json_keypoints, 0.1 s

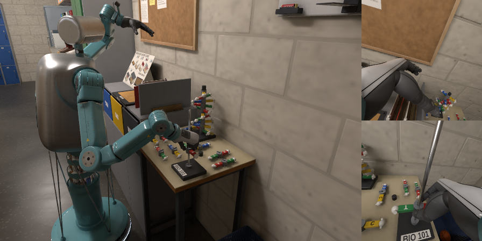R 394 -497 114, 28 42 -87, 84 -55 1, 13, tips 15 27 125, 15 65 126, 6 44 65. L 432 51 548, 31 -78 -55, -92 -39 4, 96, tips 15 12 123, 21 -106 124, 4 -106 125. Base. Camera -58 -1225 595, 45 80 -38, 87 -49 0
{"right": {"points": [360.8, -547.4, 218.3, 380.4, -488.6, 114.3, 407.7, -506.4, 114.5], "thumb": [15.2, 26.8, 124.8], "index": [15.2, 64.8, 126.1], "middle": [6.3, 44.0, 64.9]}, "left": {"points": [395.2, 144.6, 613.9, 379.2, 28.7, 550.2, 485.8, 74.2, 546.0], "thumb": [15.2, 11.9, 123.1], "index": [21.2, -105.6, 124.2], "middle": [4.1, -106.2, 125.3]}, "base": [0.0, 0.0, 0.000]}

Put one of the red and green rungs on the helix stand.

{"right": {"points": [360.4, -546.9, 172.0, 385.3, -491.7, 67.9, 402.0, -502.7, 68.0], "thumb": [15.5, 36.0, 122.9], "index": [16.4, 55.9, 123.9], "middle": [6.2, 44.0, 65.5]}, "left": {"points": [395.2, 144.6, 613.8, 379.2, 28.6, 550.1, 485.8, 74.2, 546.0]}, "base": [-0.1, -0.1, 0.000]}
